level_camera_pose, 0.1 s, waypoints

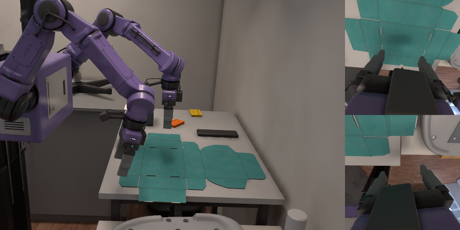R -129 491 939, -26 96 -3, 23 4 -97, 94. L 9 438 1196, 0 100 0, -5 0 -100, 94. Base. Camera 603, 2 33 94, 100 -6 0
R468623485474596497523504403094 L502610549500600500495500400094 B500500500

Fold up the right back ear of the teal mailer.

R480625500471596494537505407094
